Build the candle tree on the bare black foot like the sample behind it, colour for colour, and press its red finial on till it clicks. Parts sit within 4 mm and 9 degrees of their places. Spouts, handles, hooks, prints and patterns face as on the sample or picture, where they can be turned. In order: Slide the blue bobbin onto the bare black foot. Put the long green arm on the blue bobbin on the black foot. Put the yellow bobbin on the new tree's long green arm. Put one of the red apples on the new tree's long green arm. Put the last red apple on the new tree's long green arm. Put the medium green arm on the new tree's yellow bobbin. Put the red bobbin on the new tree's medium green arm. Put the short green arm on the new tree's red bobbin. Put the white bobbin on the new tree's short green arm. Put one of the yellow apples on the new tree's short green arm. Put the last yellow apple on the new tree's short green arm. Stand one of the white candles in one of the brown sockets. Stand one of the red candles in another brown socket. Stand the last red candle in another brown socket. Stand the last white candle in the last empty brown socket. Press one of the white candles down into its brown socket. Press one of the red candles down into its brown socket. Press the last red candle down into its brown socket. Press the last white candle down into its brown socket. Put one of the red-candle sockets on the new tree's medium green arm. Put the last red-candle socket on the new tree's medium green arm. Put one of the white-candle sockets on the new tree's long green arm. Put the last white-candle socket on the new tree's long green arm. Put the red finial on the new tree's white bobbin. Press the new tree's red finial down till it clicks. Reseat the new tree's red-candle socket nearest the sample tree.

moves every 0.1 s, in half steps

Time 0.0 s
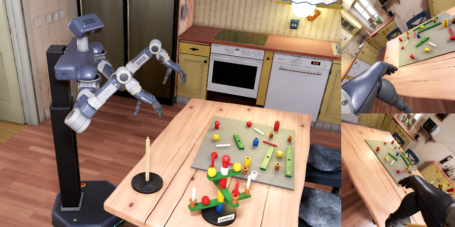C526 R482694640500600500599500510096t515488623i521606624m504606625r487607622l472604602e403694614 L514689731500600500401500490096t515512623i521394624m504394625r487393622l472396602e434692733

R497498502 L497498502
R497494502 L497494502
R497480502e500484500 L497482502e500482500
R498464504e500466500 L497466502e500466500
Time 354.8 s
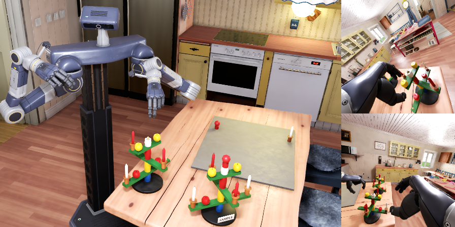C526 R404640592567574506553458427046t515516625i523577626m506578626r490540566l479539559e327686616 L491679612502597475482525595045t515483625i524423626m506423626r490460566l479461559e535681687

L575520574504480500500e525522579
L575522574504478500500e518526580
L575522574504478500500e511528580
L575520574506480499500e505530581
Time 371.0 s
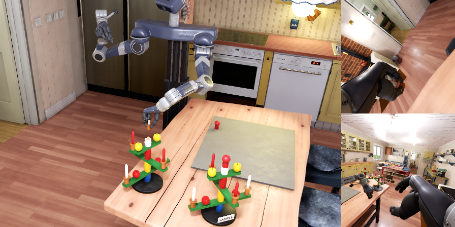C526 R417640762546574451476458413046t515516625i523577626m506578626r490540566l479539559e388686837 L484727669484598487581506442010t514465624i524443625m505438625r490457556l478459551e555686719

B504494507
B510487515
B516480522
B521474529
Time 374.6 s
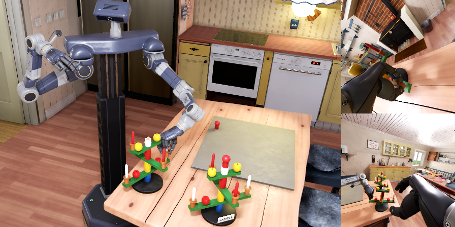C526 R398640635567574495541458419046t515516625i523577626m506578626r490540566l479539559e326686670 L508729610496598481599506512010t514466624i524443624m506438625r490457556l478459551e527685694

hold
hold
hold
hold
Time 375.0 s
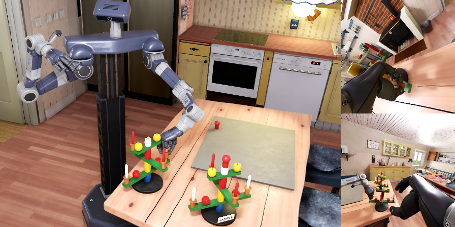C526 R398640635567574495541458419046t515516625i523577626m506578626r490540566l479539559e326686670 L508729609496598481599507512010t514466624i524443624m506438625r490457556l478459551e526685694

hold
L499500503
hold
L500504504
L502506503
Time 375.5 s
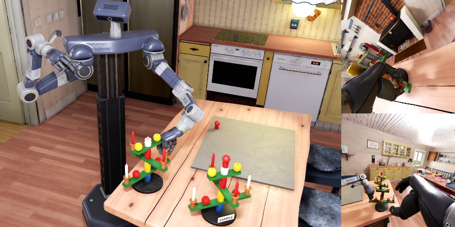C526 R398640635567574495541458419046t515516625i523577626m506578626r490540566l479539559e326686670 L508730609496598481599507512010t514466624i524443624m506438625r490457556l478459551e526685694

L502506503
L500506504498500501500
L501508506497500502500
L501510506496500505500
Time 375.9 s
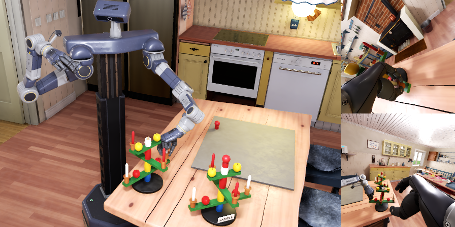C526 R398640635567574495541458419046t515516625i523577626m506578626r490540566l479539559e326686670 L508732610495598480599507512010t514466624i524443624m506438625r490457556l478459551e526686694

L501512506494500506500
L501512506494500506500t501481493m500515492
L501512506495500503500t502479492i498505498
L501516506495498503500t502476490i498507498m499517491
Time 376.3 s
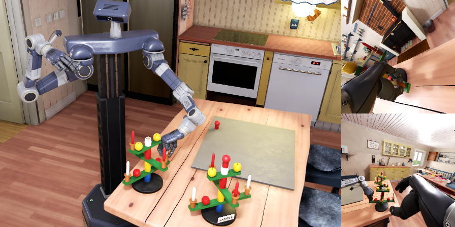C526 R398640635567574495541458419046t515516625i523577626m506578626r490540566l479539559e326686670 L508734610491597476599512511010t514466624i524444624m507438625r490457556l478459551e527690696

L501518506496498505500t503473489i498508498m498518491
L501520506498500504500t503472488i498509497m498519490
L500522504497500502500
L500524504t503474489i498508497m499518491
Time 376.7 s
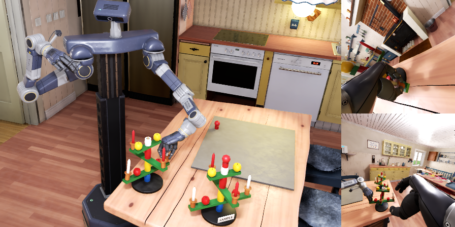C526 R398640635567574495541458419046t515516625i523577626m506578626r490540566l479539559e326686670 L508737610489596473598515511009t514465624i523444625m506439624r490457556l478459551e527693698

L500520504
Lt503476490i499507498m499516492
hold
L500510504t502477491i499506498
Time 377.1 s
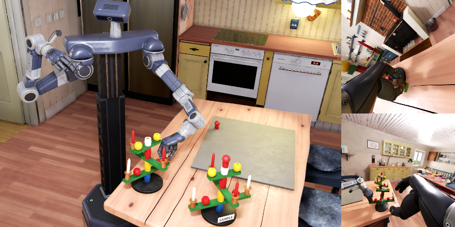C526 R398640635567574495541458419046t515516625i523577626m506578626r490540566l479539559e326686670 L508738610489595472598515512009t514465624i524444625m506439624r490457556l478459551e527693699

hold
Lt502478492i498505498m500515493
Lt502479492
hold
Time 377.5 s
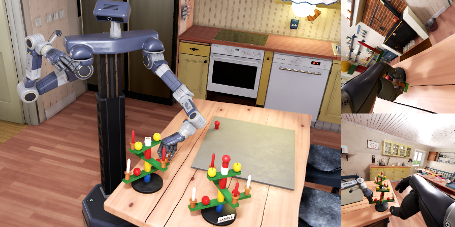C526 R398640635567574495541458419046t515516625i523577626m506578626r490540566l479539559e326686670 L508738610489595472598515512010t514466624i523444625m507438624r490457556l478459551e527693699

Li499505498
hold
hold
Lt503478491m498516492
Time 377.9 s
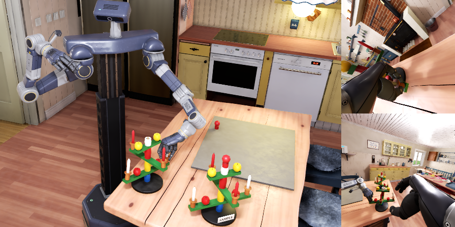C526 R398640635567574495541458419046t515516625i523577626m506578626r490540566l479539559e326686670 L508738610489595472598515512010t514466624i523444625m507438624r490457556l478459551e527693699

hold
Lt503476491
Lt503475490i499506498m499517492
Lt503473489i499507497m500518492
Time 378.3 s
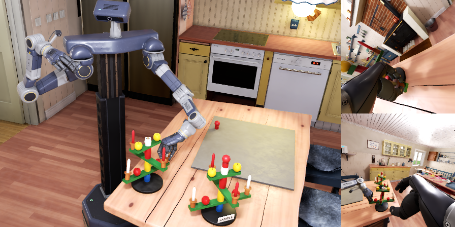C526 R398640635567574495541458419046t515516625i523577626m506578626r490540566l479539559e326686670 L508738610489595472598515511009t515466624i523444625m505439624r490457556l478459551e527693699

hold
Lt502474489
Li498504499m498517493
Lt501475490i499503499m497516493
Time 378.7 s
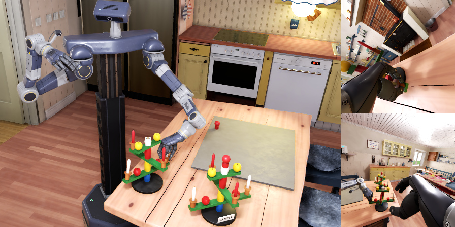C526 R398640635567574495541458419046t515516625i523577626m506578626r490540566l479539559e326686670 L508738610489595472598515512009t515466624i524446624m508438624r490457556l478459551e527693699

hold
Lt501477491
Lt501479491i499503499
Lt501479492m500516493
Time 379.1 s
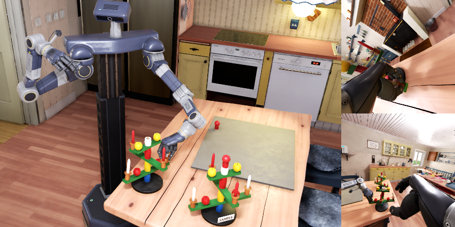C526 R398640635567574495541458419046t515516625i523577626m506578626r490540566l479539559e326686670 L508738611489595472598515511008t515465624i524446624m505438624r490457556l478459551e527693699

Li499502499m500517492
hold
Lt500479492m499516493
hold
Lt500478491m499517492
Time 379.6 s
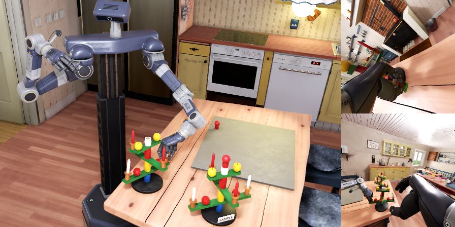C526 R398640635567574495541458419046t515516625i523577626m506578626r490540566l479539559e326686670 L508738611489595472598515511008t515465624i523445624m505438624r490457556l478459551e527693699

hold
L499506503t500477490i499503499m500518491
L500500500506502499500t500476490i499504499
L500496500508502498500m499519491
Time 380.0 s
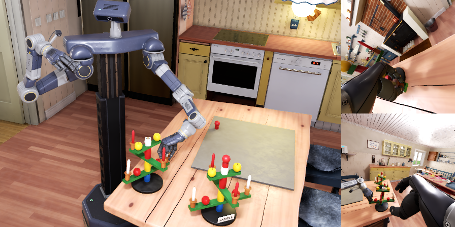C526 R398640635567574495541458419046t515516625i523577626m506578626r490540566l479539559e326686670 L508738610489596474598515511008t516465623i523445624m506438625r490457556l478459551e527692697

L497492499509502495500m499518492
L497488499509502495500i499503499
L497486499509500495500t499478491m501518491
L498484501509500495500t499479491i499502499m499516492
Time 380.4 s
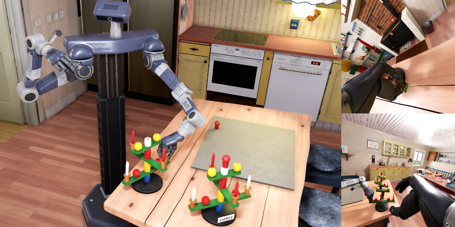C526 R398640635567574495541458419046t515516625i523577626m506578626r490540566l479539559e326686670 L508736610492598480599510511009t516465624i523445624m507437625r490457556l478459551e525688694

L497486502507502496500t498483494i500499500m498514494
L498488501505500497500t497487496m498512495
L499492503503500498500m500514493
Lt498485495m500515493
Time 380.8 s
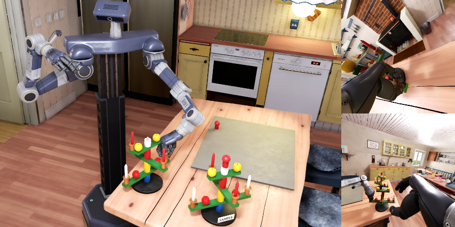C526 R398640635567574495541458419046t515516625i523577626m506578626r490540566l479539559e326686670 L508734610495599485599507511010t515466624i523444625m506437625r490457556l478459551e523685691

hold
Lt499484494
Lt499483494i500501500
Lt499489496m499510496
Lt500498499i500501500m500502499
Lt500501500i500499500m500499500
Lt500502500i500497500m500498500
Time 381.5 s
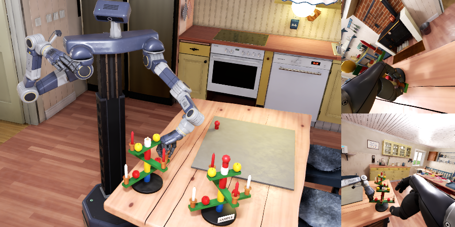C526 R398640635567574495541458419046t515516625i523577626m506578626r490540566l479539559e326686671 L507734610495599485599507511013t515467624i524443625m506436625r490457556l478459551e523685691

Lt500503500i500495500m500497500
Lt500506500i500492500m500495500r500501501l500500501
Lt500511500i500487500m500490500r500502504l500501503
Li500489500m500493500l501503504
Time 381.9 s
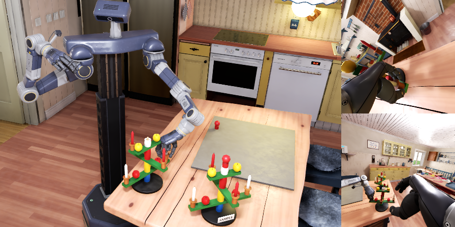C526 R398640635567574495541458419046t515516625i523577626m506578626r490540566l479539559e326686670 L507734610495599485599507511026t515474624i524434625m506430625r490458557l478459552e523685691

Lr500501507l501502505
Li500497500r500501505
Lr500500504l500501503
Lr500500502l500500502
Lr500500502
Ll500500501
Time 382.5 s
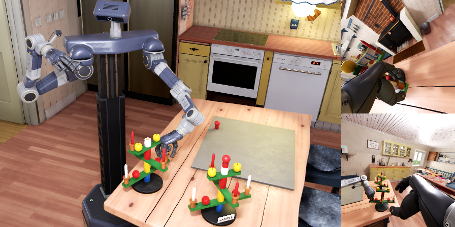C526 R398640635567574495541458419046t515516625i523577626m506578626r490540566l479539559e326686670 L507734610495599485599507511038t515480624i524427625m506426625r490459564l479462558e523685691

Ll500500501
L500494504t500505500i500495500m500496500r500500501
L502474508
L505454511
L509442518500496500500
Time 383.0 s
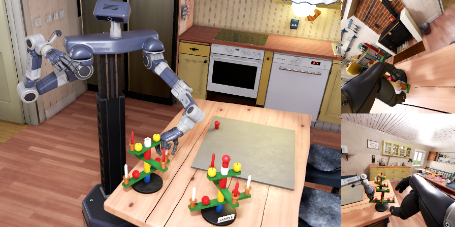C526 R398640635567574495541458419046t515516625i523577626m506578626r490540566l479539559e326686670 L508728610495599485599507511047t515484624i524422625m506423625r490460566l478461559e525684692

L517442532503490501500m500499500e540494532
L535456558503480501500
L551470579503470501500
L556482588504466500500
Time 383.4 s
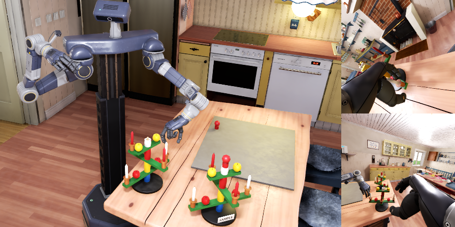C526 R398640635567574496541458419046t515516625i523577626m506578626r490540566l479539559e326686670 L515719621497599486596506526048t515484624i524422625m506422625r490460566l478461559e537688706

L556490588505466501500
L555496586505464501500
L555498586505464501500e525532590
L555500586505466501500e519526589
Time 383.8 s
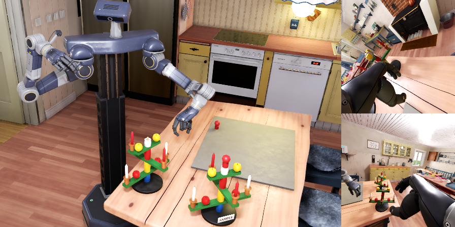C526 R398640635567574495541458419046t515516625i523577626m506578626r490540566l479539559e326686670 L528717640500599489586506551048t515484624i524422625m506422625r490460566l478461559e545697727

L556504585505466501500e510526585
L556506585505466501500
L556506585505464501500
L556506585505464504500
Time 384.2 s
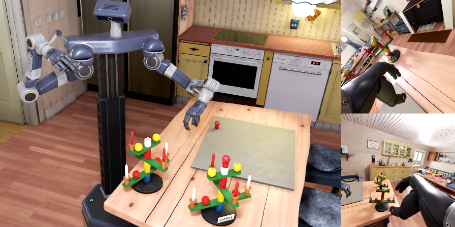C526 R398640635567574495541458419046t515516625i523577626m506578626r490540566l479539559e326686670 L541719659502600493568504573048t515484624i524422625m506422625r490460566l478461559e546703746

L556508585505466504500
L556510585505466501500e482518570
L556510585504464502500e480514566
L556512585505464504500
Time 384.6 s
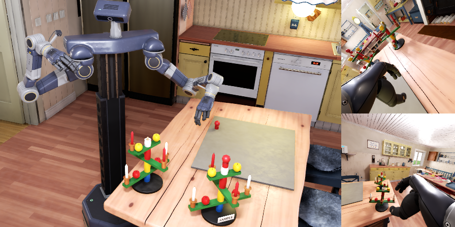C526 R398640635567574495541458419046t515516625i523577626m506578626r490540566l479539559e326686670 L554721678501600496546503589048t515484624i524422625m506422625r490460566l478461559e541708762

L555514583505466504500
L557514582504466502500
L555516583504464502500
L556518585502464503500e472510543
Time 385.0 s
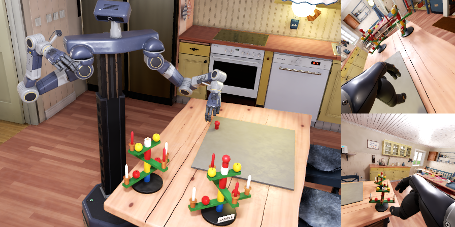C526 R398640635567574495541458419046t515516625i523577626m506578626r490540566l479539559e326686670 L567724696498600499520502598048t515484624i524422625m506422625r490460566l478461559e534713772

L555522583502466503500e475506539
L553526580503468505500e475506532
L547528570502472503500
L532526548501480502500
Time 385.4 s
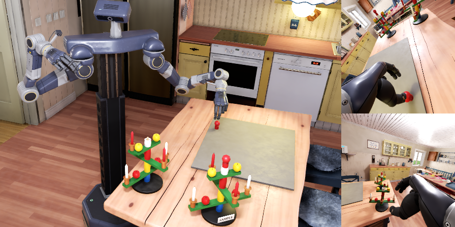C526 R398640635567574495541458419046t515516625i523577626m506578626r490540566l479539559e326686670 L579730713495600499495501600048t515484624i524422625m506422625r490460566l478461559e528714780

L517522527501488502500
L506512513502494499500
L500502504
hold
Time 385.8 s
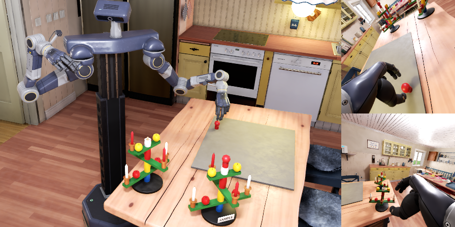C526 R398640635567574495541458419046t515516625i523577626m506578626r490540566l479539559e326686670 L581733717495600499489500599048t515484624i524422625m506422625r490460566l478461559e526716780

hold
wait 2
L497498499
hold
hold
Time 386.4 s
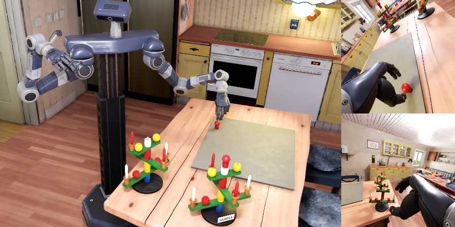C526 R398640635567574495541458419046t515516625i523577626m506578626r490540566l479539559e326686670 L581733717495600499489500599048t515484624i524422625m506422625r490460566l478461559e527716780

hold
L501516502
L501534502
L501540502
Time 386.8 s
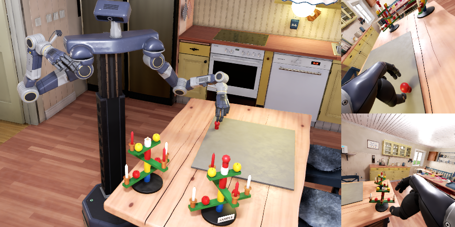C526 R398640635567574495541458419046t515516625i523577626m506578626r490540566l479539559e326686670 L581737716495600499489500599048t515484624i524422625m506422625r490460566l478461559e525717780

L500538500
L498534501
L497526502500500500500
L497514502
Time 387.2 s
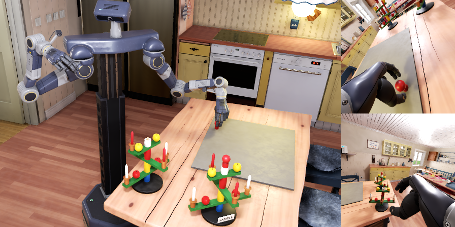C526 R398640635567574495541458419046t515516625i523577626m506578626r490540566l479539559e326686670 L581744716495600499490500599048t515484624i524422625m506422625r490460566l478461559e522720779

hold
hold
L501498502
Lt500496500i500504500m500504500
Lt500488500i500512500m500512500
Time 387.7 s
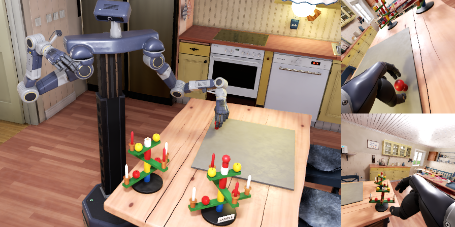C526 R398640635567574495541458419046t515516625i523577626m506578626r490540566l479539559e326686670 L581745716495600499489500599048t515484624i524422625m506422625r490460566l478461559e522720778

Lm500512500
Lt500496500i500504500m500504500
Lt501496499i499501500m500501499r500500499
Lt501488497i499503499m500504498r500500497l501499498
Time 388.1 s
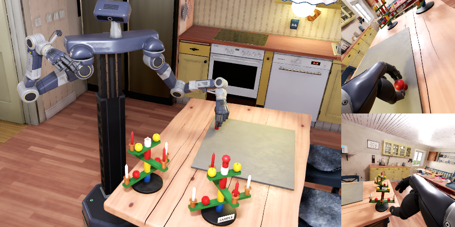C526 R398640635567574495541458419046t515516625i523577626m506578626r490540566l479539559e326686670 L581745716495600499489500599030t515476624i524431625m507431625r490460566l478461559e522720778

Lt502483495i499507498m499508497l501499497
Lt501485496i499508498r500500497
Lt501485496i499509498m500509497r500500497l501500498
Lr500500497l500500498
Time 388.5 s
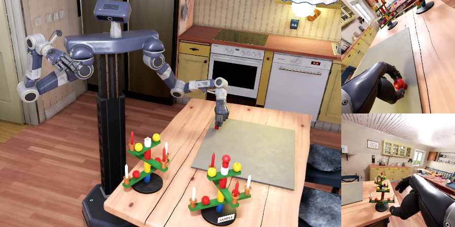C526 R398640635567574495541458419046t515516625i523577626m506578626r490540566l479539559e326686670 L581745716495600499489500599025t515472623i523433625m506432625r490459562l479460556e522720778

Lm500509497r500500497l500500498
L498496501r500500497l500500498
L498476501
L495452496t500485496r500499497l500499498e520484509
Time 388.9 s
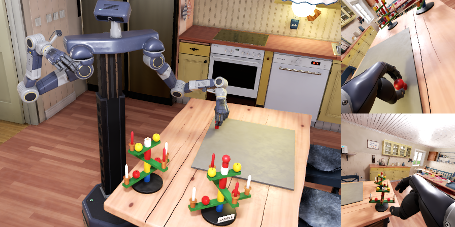C526 R398640635567574495541458419046t515516625i523577626m506578626r490540566l479539559e326686670 L581743716495600499489500599025t515473623i524433625m506432625r491460559l479460554e523719779

L479438473500498500500e521484504
L462436448e521488492
L451438434500496500500r499499499l500499499e520492483
L446444427500496500500e523492477
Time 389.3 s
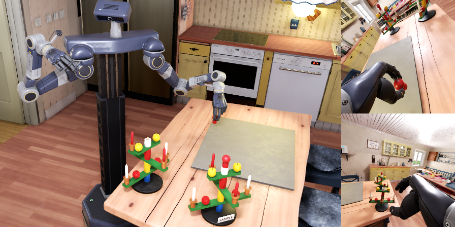C526 R398640635567574495541458419046t515516625i523577626m506578626r490540566l479539559e326686670 L574729706495600499487500599025t515473623i524433625m506432625r490459557l478459552e528716777

L444450424500496500500e527490472
L444452424498496501500e530488468
L444454424498494501500e534484463
L443456422e537480457
